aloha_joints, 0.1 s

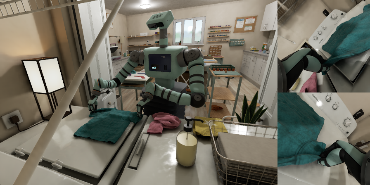R joints 22 37 -12 101 56 -90 47, 509 -297 25, -1 0 -100, 100 4 -1, 0, tips 13 30 106, 18 42 105, 5 42 105. L joints 38 25 -65 118 26 -117 116, 418 32 40, 34 3 -94, -94 -2 -34, 0, tips 13 -33 106, 19 -42 105, 3 -40 106. Torso joints 342. Base. Camera 1013 470 470, -76 -55 -35, -57 82 -6
[0.670, 0.430, -1.142, 2.055, 0.447, -2.042, 2.018, 0.00, 0.013, -0.033, 0.106, 0.019, -0.042, 0.105, 0.003, -0.040, 0.106, 0.381, 0.649, -0.208, 1.767, 0.981, -1.565, 0.826, 0.00, 0.013, 0.030, 0.106, 0.018, 0.042, 0.105, 0.005, 0.042, 0.105, 0.342, 0.000, 0.000, 0.000]

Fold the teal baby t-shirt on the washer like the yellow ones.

[0.672, 0.430, -1.141, 2.053, 0.449, -2.041, 2.017, 0.00, 0.016, -0.061, 0.093, 0.015, -0.025, 0.098, 0.004, -0.030, 0.101, 0.386, 0.646, -0.211, 1.751, 0.978, -1.555, 0.817, 0.00, 0.015, 0.058, 0.094, 0.015, 0.025, 0.098, 0.005, 0.034, 0.101, 0.342, 0.000, 0.000, 0.000]
